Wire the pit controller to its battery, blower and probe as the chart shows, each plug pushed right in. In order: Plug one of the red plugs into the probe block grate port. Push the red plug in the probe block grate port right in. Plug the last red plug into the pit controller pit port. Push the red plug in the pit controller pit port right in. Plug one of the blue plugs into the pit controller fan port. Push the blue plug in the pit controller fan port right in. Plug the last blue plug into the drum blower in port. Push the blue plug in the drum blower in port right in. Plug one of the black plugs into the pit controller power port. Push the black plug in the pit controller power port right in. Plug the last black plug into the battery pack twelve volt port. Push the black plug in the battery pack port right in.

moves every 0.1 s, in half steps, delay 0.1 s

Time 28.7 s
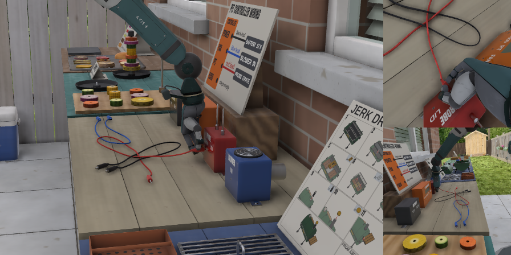C515 R508622626535575444479564574003t519533607i518556609m506546562e430508635

R488500492
R486498490t500502499i499504499m500499503
R486498492500500498500
R491498495
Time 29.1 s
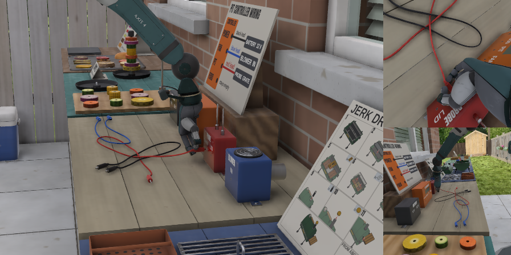C515 R506622624535575444480564574008t519530606i518561608m506545564e430506635

Rm500499503
Rt499501500m500499505
Rm500500506
Rt499505500i501495500m500500507
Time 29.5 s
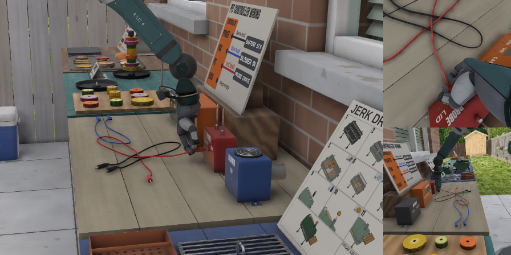C515 R505622624535575444480564574006t518532606i518562608m506543569e430504634

R502502502
R503504504i501495500
R503504504i500495500
R504500501t500499499i500498498
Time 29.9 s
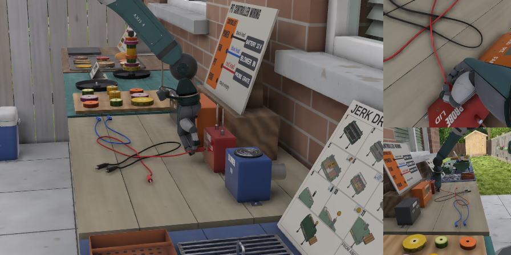C515 R506622624535575444480564574000t518536606i519557608m506544574e430505634

R504500501t501504497i501494496m500500497
R506500501t501509494i502490493
R508498501t501513493i502488492m500500497
R512496500t501513493i503487492m500500497
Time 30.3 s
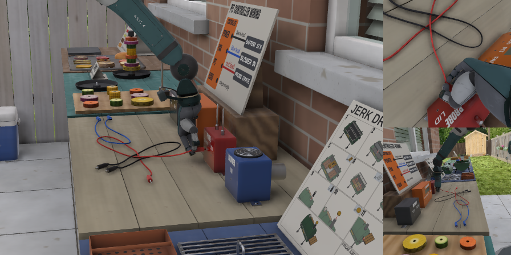C515 R506623624535575444480564574000t519537604i519555607m506544572e430506634

R514496500t501516491i503484489m500500497
R514496500t500517491i502483489m500500497
R518494501m500500497
R519494503m500500497
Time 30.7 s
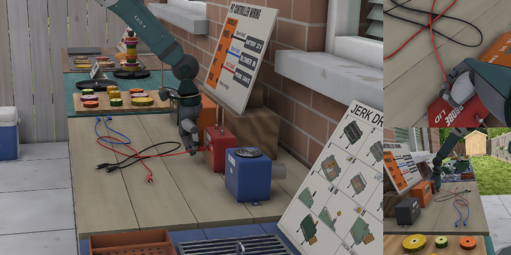C515 R507622624535575444479564574000t520538604i519554607m506544568e430507634

hold
R513496502t501517490i504482488m500500497
hold
hold
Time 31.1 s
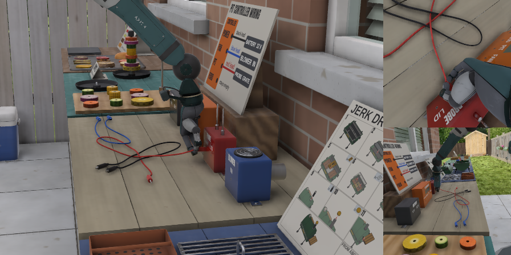C515 R507622624535575444479564574000t519539604i519554607m507544565e430508634

R511496502500500500500t501515492i504485490
R506498501t499505499i501495496m500501503
R504498501t498494501i499507500m500500505
R502498502t498490503i498512501m500500509
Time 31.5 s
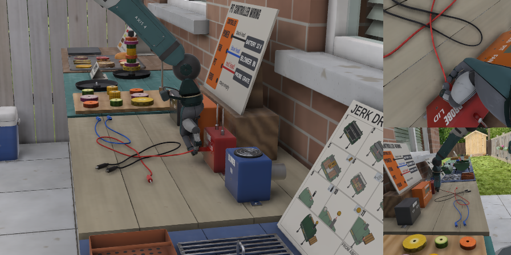C515 R507623624535575444479564574000t519538605i519555607m507544565e430508634

R502500500t498489503i498512501
R496500499t499491502i499509501m500500505
R488494500t500497500i500502500
R481484505500502500500t500500499
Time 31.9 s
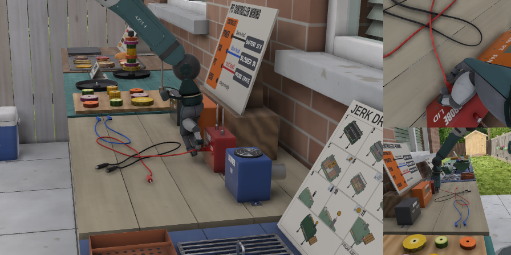C515 R507622624535575444479564574015t517527607i517568608m507544574e430507635

R472472505501512496500
R466466502504522489500
R465464496506528485500i500499500
R468470491507532485500
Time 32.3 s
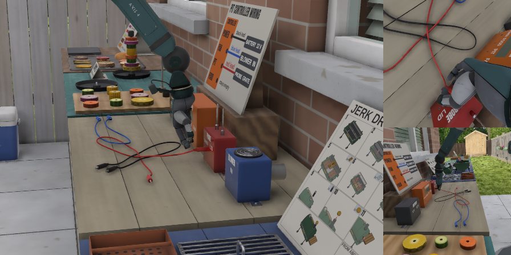C515 R501616625533574442491564577013t517527607i517567608m507544574e429496635

R471478487507532485500
R477484482508532486500
R480488477508532486500
R479494473510532486500
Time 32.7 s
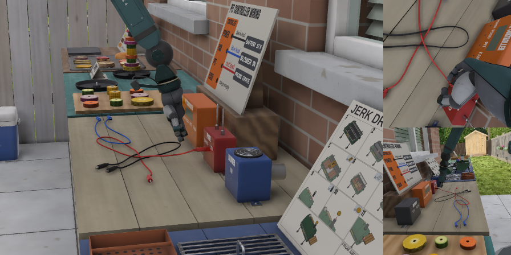C515 R495612621527574439517559579013t517527607i517566608m507544574e426485633

R478498469510532486500
R482498469510532486500
R482500467509532484500
R482502467509532484500
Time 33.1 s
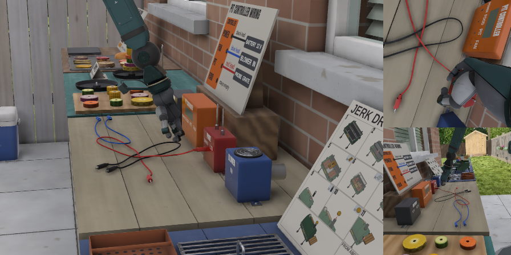C515 R490611615520576438542550576013t517527607i517566608m507544574e424481629

R482500467510530486500
R484500464510530486500
R482502465511530484500
R482504465511532484500
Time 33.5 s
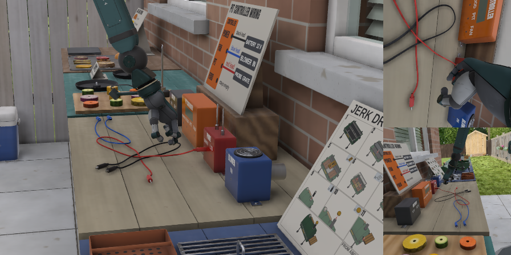C515 R486612608515579440564538567013t517527607i517566608m507544574e423479625

R482504467511530484500
R482506467511530484500
R482510467511530484500
R482514467513530483500
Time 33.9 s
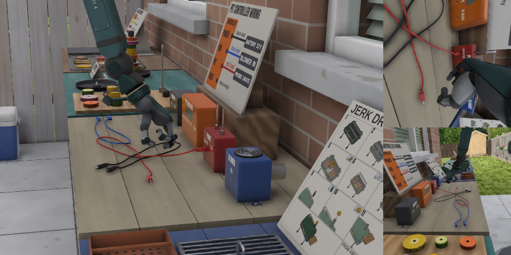C515 R482613601512583445582524553013t517527607i517566608m507544574e422479620

R482516469513528483500
R484518468513528482500
R485524470513528482500
R485526472513526482500
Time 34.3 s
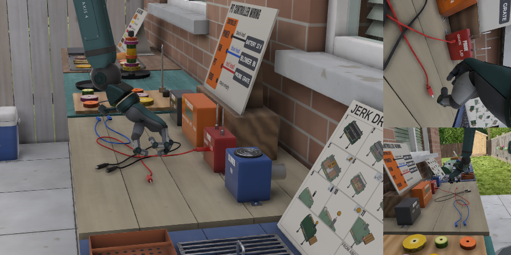C515 R479617595511586451593508535013t517527607i517566608m507544574e422482615

R488520476511522484500
R489516482510518486500
R492512487507512491500
R497506492503506495500
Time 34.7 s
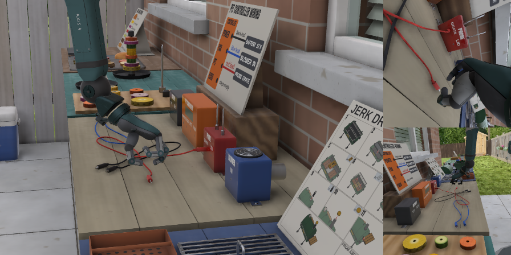C515 R476621590514589456598495520013t517527607i517566608m507544574e423488611

R497502496
R498502498500500498500
hold
R500500498500500500500
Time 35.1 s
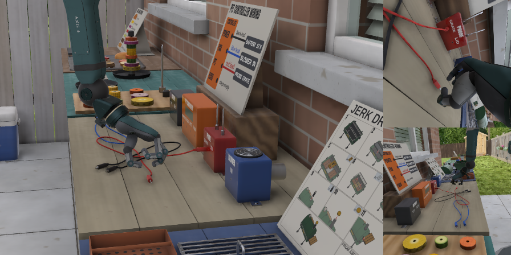C515 R476622590515589457598493518013t517527607i517566608m507544574e423489610

hold
hold
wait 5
R504514499
R506530501498498500500
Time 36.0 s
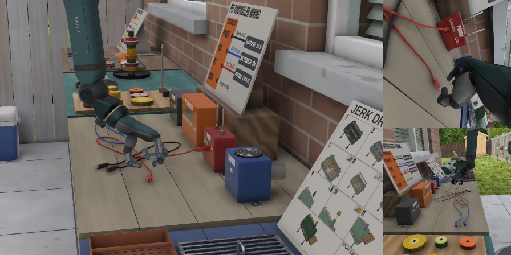C515 R476622590514589457598493518013t517527607i517566608m507544574e423489610

R507536503
R504534501
R502526502
R500516502500500498500
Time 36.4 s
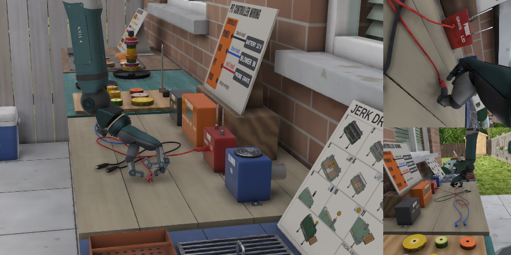C515 R477629590515589456598493519013t517527607i517566608m507544574e425496609

R498508502
hold
hold
Rt502504501i501495500
hold
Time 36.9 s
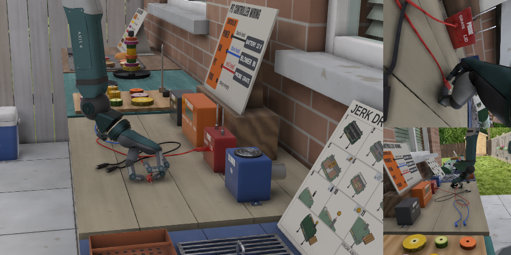C515 R477630590515589456598493519012t516528606i517566608m507544574e425498609

Ri501495500
R502504500t501503500i500495500
Rt501503500i500495500
Rt501503500i500495500
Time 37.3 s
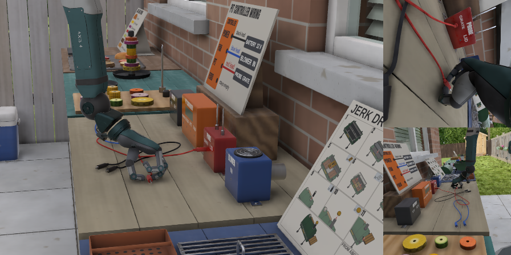C515 R477630590515589456598493519007t516531606i518560608m507544574e425498609

Rt501503500i500495500
Ri501495500
R498504498t501505497i501494496m500500499
Rt502513493i503487492m500500497
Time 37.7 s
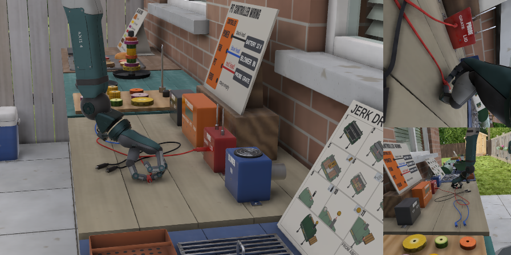C515 R477630590516589456598492519002t517533606i518557608m507544574e425498609

Rt503519489i504483487
Rm500500497
Rt503520489i505481487m500500497
Rm500500497
Rm500500497
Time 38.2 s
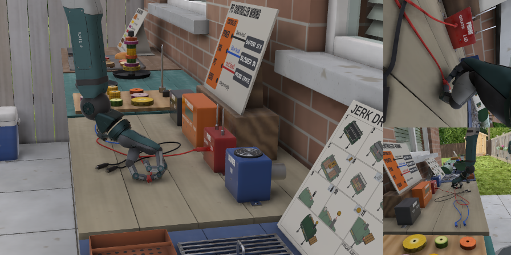C515 R477630590515589456598493519001t517534606i518557608m507544570e425498609

hold
R498498498m500500497
R500488500498498502500
R501472508497494505500t502518489i504482487m500500497
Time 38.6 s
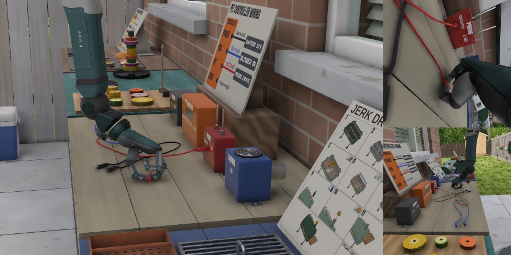C515 R477630590515589456598493519001t517534606i518557608m507544566e425498609

R503458518493488509500t502514492i503485491m500500497
R505450532490480514500t501510494i502489493
R507450541487474518500t501509495i502490494m500501498
R506458546485470519500
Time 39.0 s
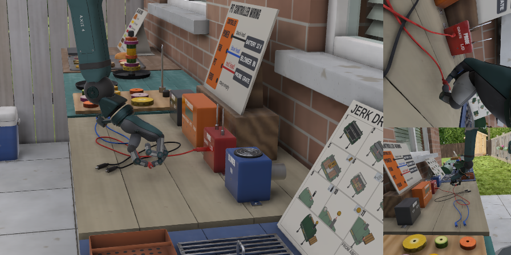C515 R478621594513587453595502531001t517534606i518556609m507544563e424489612

R507470550485468519500i502489493
R506482556487468518500i501490494
R504490560489468516500
R505496564489466516500
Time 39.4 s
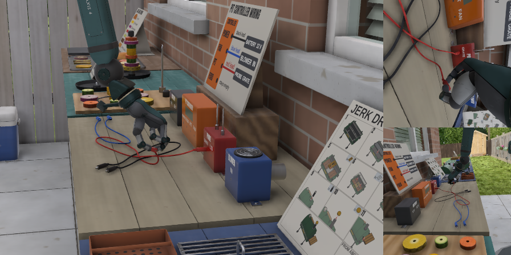C515 R479615605514583447584519551002t517534606i518556609m507545562e423481620

R505500566489466516500
R503504566488466514500
R503504566488466514500
R503504566488466514500
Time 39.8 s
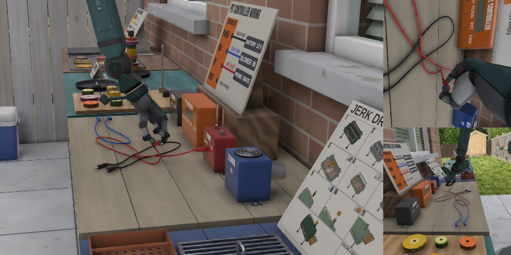C515 R480615618519580443566533568002t517534606i518556609m507545562e423479628

R503504566490466514500
R501506567490466512500
R503504566490466512500
R503504566490464512500
